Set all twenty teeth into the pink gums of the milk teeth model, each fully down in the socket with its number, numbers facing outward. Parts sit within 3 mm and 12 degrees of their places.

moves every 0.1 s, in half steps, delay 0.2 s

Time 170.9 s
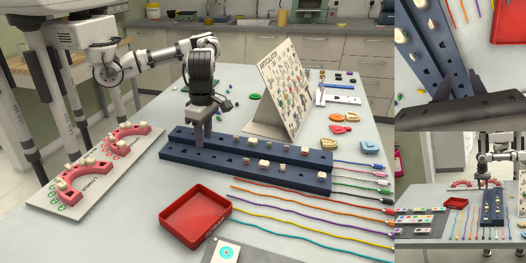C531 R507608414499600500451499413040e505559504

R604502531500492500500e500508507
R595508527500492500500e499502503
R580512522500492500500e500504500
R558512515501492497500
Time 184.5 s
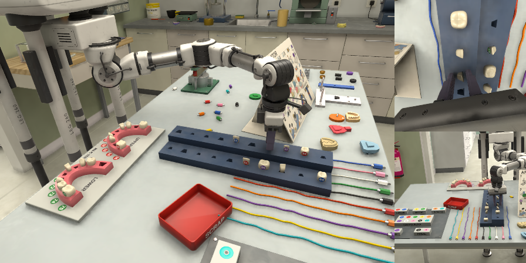C531 R552618418500600500481500402016e506564496

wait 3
R500484500
R499466498500502500500e499474494
R490442499500508500500
R473432497501516502500
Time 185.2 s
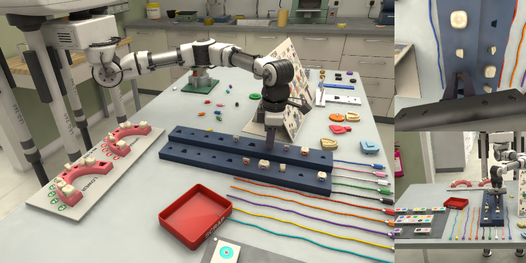C531 R552616418500600499481500402013e506561496

R440440494500524500500
R410460489500528500500e492476526
R392480487500528500500e493482527
R387492486501528502500e494490522
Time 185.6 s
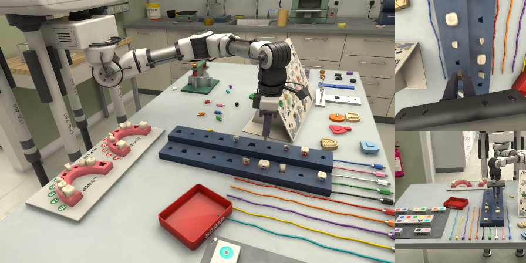C531 R544604417500600500468500405013e505555499

R387500486501530502500e496494516
R385502487501530502500
R384500485501530502500
R384500485499530503500e500498493
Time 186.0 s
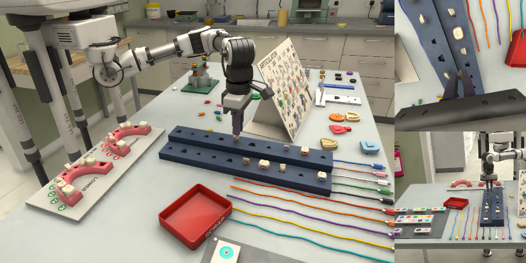C531 R521602415501600500449501414013e504554503

R386502484499530503500e501494490
R384500485500530500500e502494480
R384500485500530500500e503494470
R386500484500528500500e504494463
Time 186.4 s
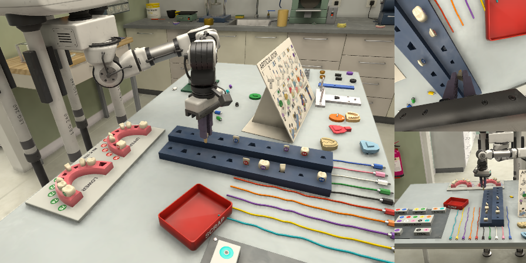C531 R497602412500600500432500426013e504553500

R387500486499528503500e503494454
R387500486501530502500e503492447
R387500486501530502500e501490439
R384500485498530501500e498490429
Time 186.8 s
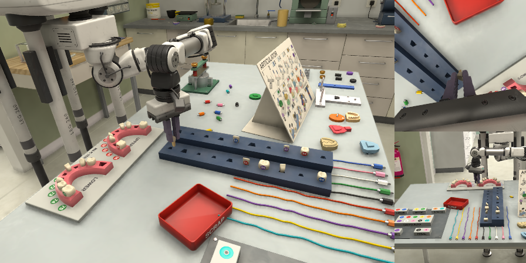C531 R473602409500600500419500442013e505551491

R384500485498528501500e494488422
R385500487500528500500e488484414
R386500484501530502500e483486405
R386500484501530502500e479488401
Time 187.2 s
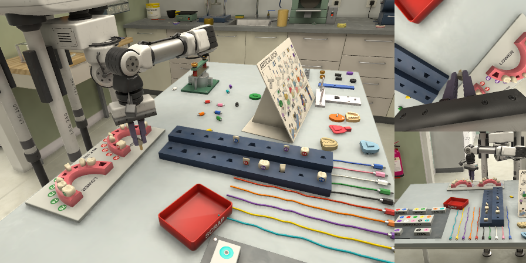C531 R449602406501600500408501460013e503548475

R387500486501530502500e469488397
R385500487498530501500e459486396
R386504484498528501500e452486396
R389512485500528500500e445492395
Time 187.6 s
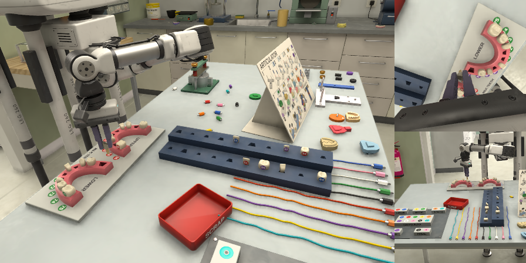C531 R426602403500600501402500481013e497545454

R401522486500530500500e447500406
R418528491499530503500e453508425
R443528494499528503500
R465522495500526500500
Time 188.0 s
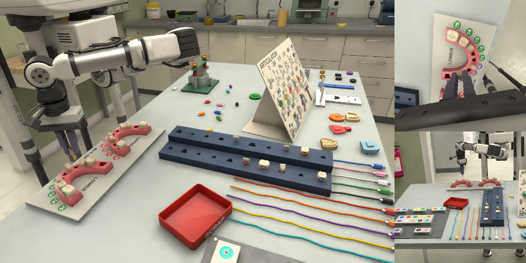C531 R404606401501600500400501502013e486544434

R482512497500518500500
hold
hold
hold
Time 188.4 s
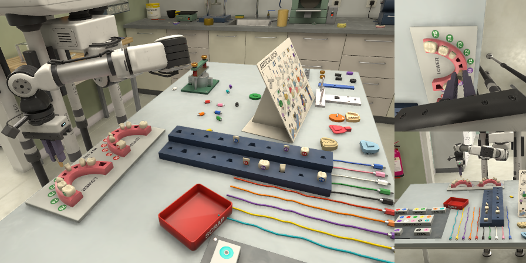C531 R397609400500600500402500517013e483546429

R500512500
R501524502
R501530502
R502528499
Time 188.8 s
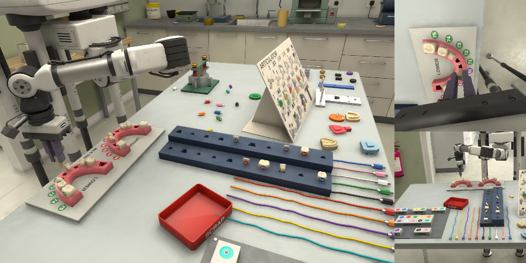C531 R397611400500600500402500517013e483548429

R500528500
R500526500e501506497
R500524500
R500522500
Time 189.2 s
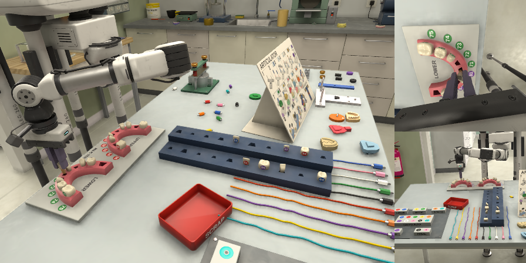C531 R398617400500600500402500517013e483550428

R500524500
R500522500
R500514500
hold
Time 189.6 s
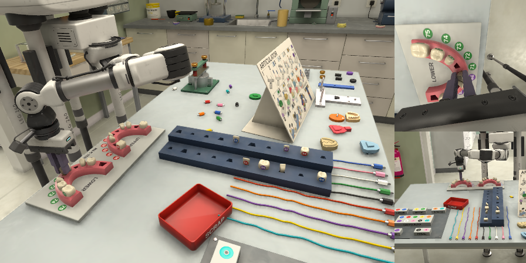C531 R398621400500600500402500517013e483552427

hold
R501506502
R501502502500500500510
R501500502
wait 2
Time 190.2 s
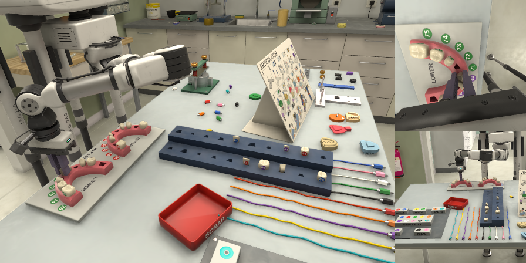C531 R398621400500600500402500517013e483552427

hold
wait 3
R499484498
R502466499500500500517
R514444501500492500500e510468524
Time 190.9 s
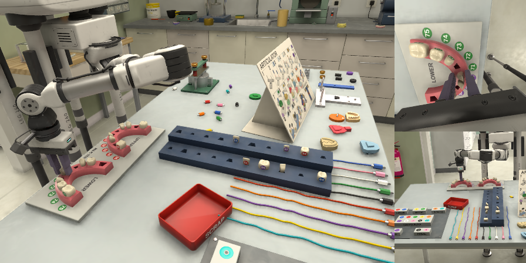C531 R398621400500600500402500517023e483552428

R534434503500484500500
R568446501500478500500
R599468502500476500500e557496589
R615488502501474502500e560504602
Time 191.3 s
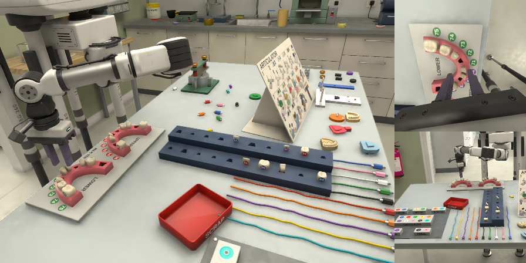C531 R402609400500600499401500510040e488546436

R618496502502472499500e556510602
R618500502502472499500e547514600
R618502502500472500500e537514597
R618500502500472500500e529512592
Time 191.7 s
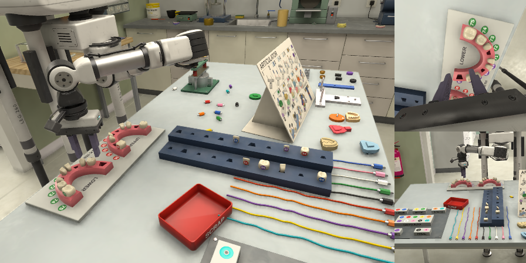C531 R426607400500600500400500491040e499548457

R618500502501474497500e522512584
R618500502501474497500e515510577
R618500502500472500500e510512568
R618500502500472500500e507508563
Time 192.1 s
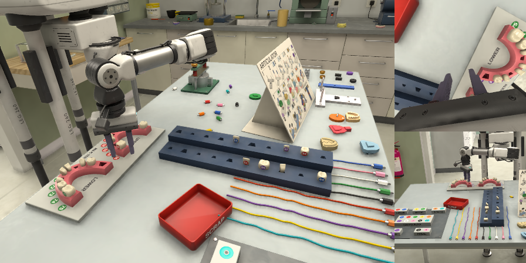C531 R450607401500600500404500472040e504551475

R618502502500474500500e504506554
R617502501502474499500e502506543
R615500502501472497500e502506534
R616500503499472498500e500506528
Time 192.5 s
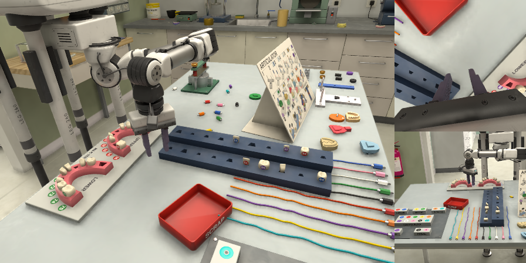C531 R474607401499600500411499454040e505553486

R618500502499472498500e500504523
R617500501500474500500e500504512
R615500502500474500500e500502504
R615500502499472498500
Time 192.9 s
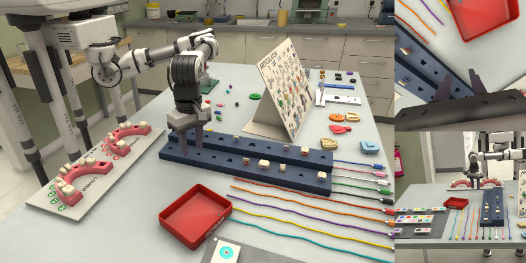C531 R498607401500600500422500437040e505554491

R615502502501472497500
R615512502502474499500e502510480
R612522501500474500500e504514475
R598530500499472498500e504518475
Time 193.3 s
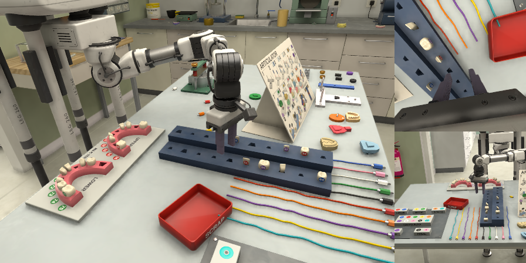C531 R523607401500600500436500423040e506556489

R581536499499472498500e504520475
R556534497499474498500
R537526499499476498500
R516514500501484497500
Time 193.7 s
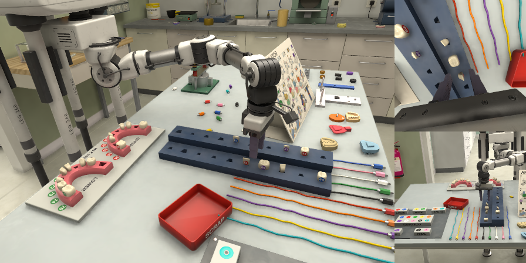C531 R542614402499600500452500412040e507560484

hold
hold
hold
R499512498
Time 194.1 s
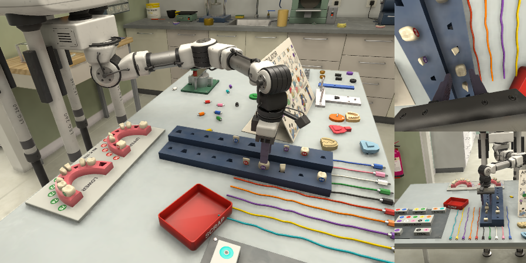C531 R545616402500600500461500408040e507561483

R499526498500498500500
R499536498
R499534498
R500526500
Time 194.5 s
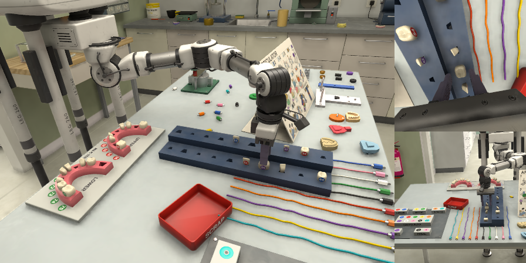C531 R545619401500600500462500408040e507563483

R500518500
hold
hold
hold
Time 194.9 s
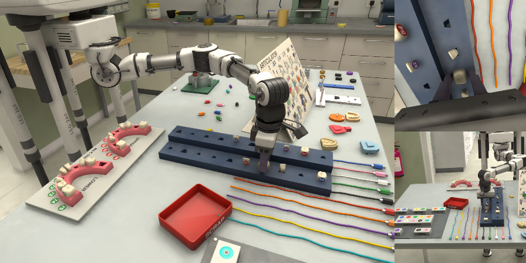C531 R545625401500600500461500408040e507566483

R500500500500500500460
hold
hold
hold
hold
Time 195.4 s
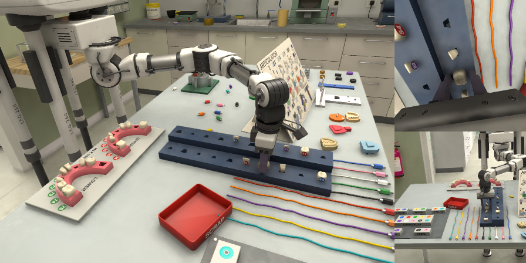C531 R545625401500600500461500408028e507566483

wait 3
R500484500e498486501
R498466501500498500500e497474502
R496442500500490500500
R488426500500480500500
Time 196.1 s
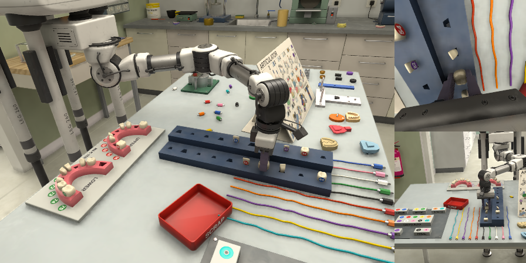C531 R545623401500600500462500408026e507563483

R464418503500470500500
R436426505500464500500e491452528
R411450506500462500500e493460535
R397474507500462500500e493468535
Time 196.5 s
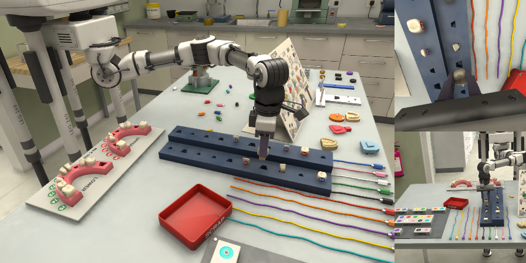C531 R540608402500600500477500403026e506555486

R390494507500462500500e493478532
R388500508500460500500e493482527
R388500508499460503500e493482520
R388500508499460503500e492478514
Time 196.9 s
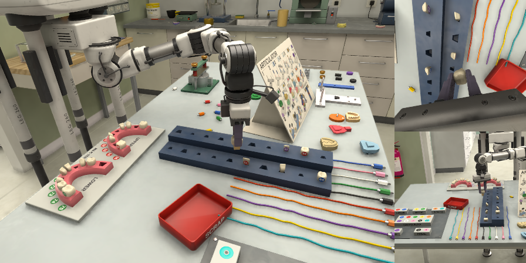C531 R519603403501600500504500400026e504549493

R387500506500462500500e492474510
R387502506500462500500e491474501
R387500506500462500500e494478494
R388500508500460500500e503502489
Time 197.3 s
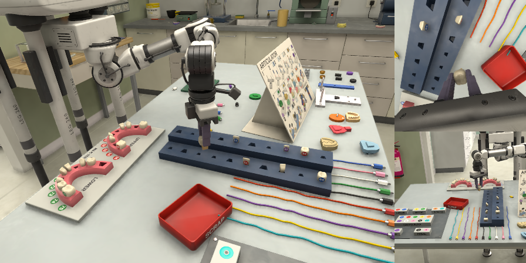C531 R496603405501600500532500405026e502544495

R387500506498460501500e504506479
R387502506499460503500
R387500506501462502500e504500463
R387500506500462500500e501500451
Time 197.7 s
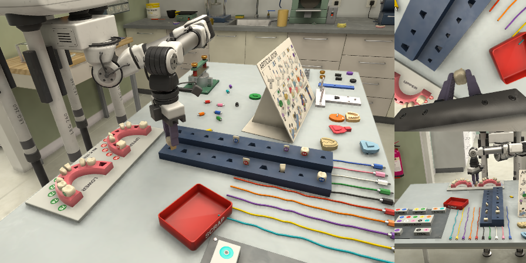C531 R473603407501600500557499418026e502543491

R387500506500460500500e502506441
R387500506498460501500e498502434
R389504505498460501500e492494428
R392512506498460501500e488502417
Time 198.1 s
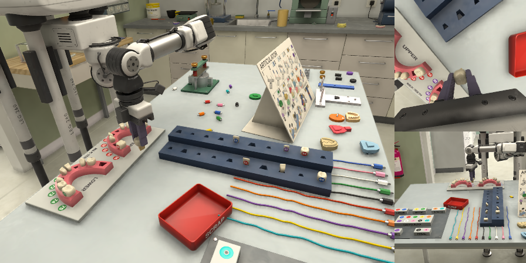C531 R449603409500600500577500437026e502543480

R406520507500460500500e487504419
R421526505501462502500
R444526503499460503500e486502448
R464520503498456501500e492514463
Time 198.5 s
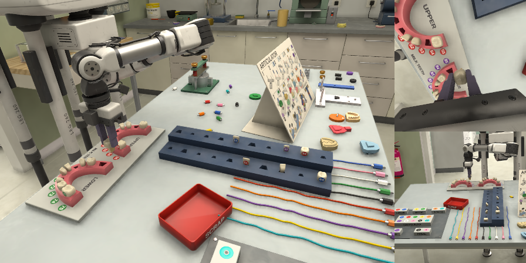C531 R429606410501600500592499460026e499542463

R484512500498434501500e495504484
R496504500500408500500e499508491
R500500500500394500500
R500500500497392499500e502504499
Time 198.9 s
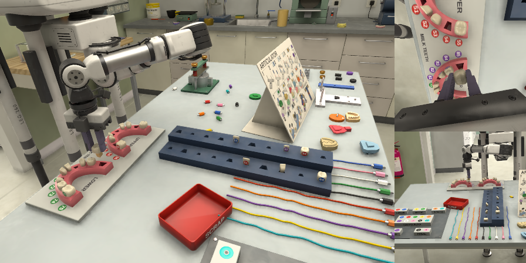C531 R422609411500600500600500500026e498543458

R502498499497392499500e500502500
R500498500498392501500e499498503
R500500500500392500500e500500500
R500500500500398500500
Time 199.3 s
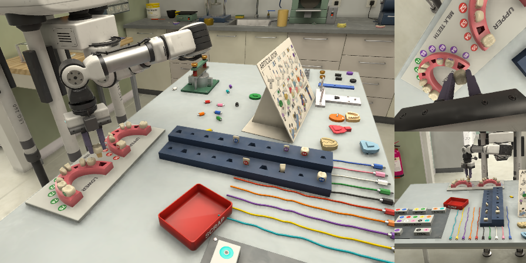C531 R422609411500600500572500569026e498543459

R500500500500434500500
hold
R500500500
R500500500500500500500
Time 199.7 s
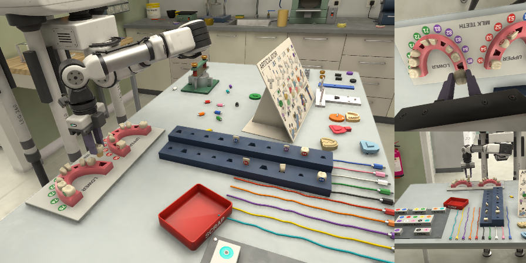C531 R422609411500600500522500597026e498542459

hold
hold
R498512501
R497524502
R498532501
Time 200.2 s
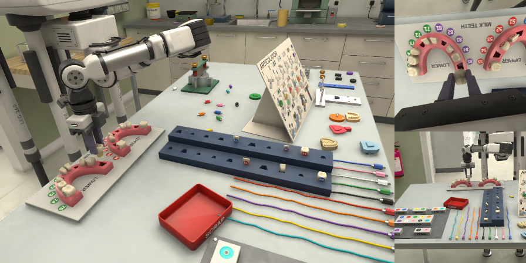C531 R422609411500600500522500598026e498542459

R500530500
R500526500
R497524499
R499524498
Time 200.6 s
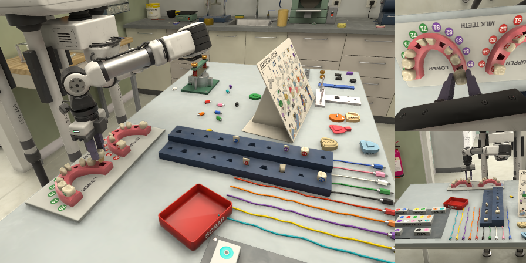C531 R422616411500600500522500598026e498544457

R500524500
R500522500
R500520500
R500514500
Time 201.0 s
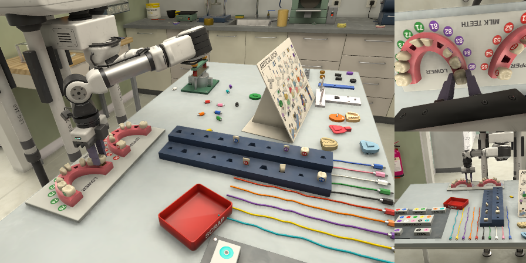C531 R421620411500600500522500597026e498546456

hold
hold
R500504500
R500502500498498501510
R500500500498498501509
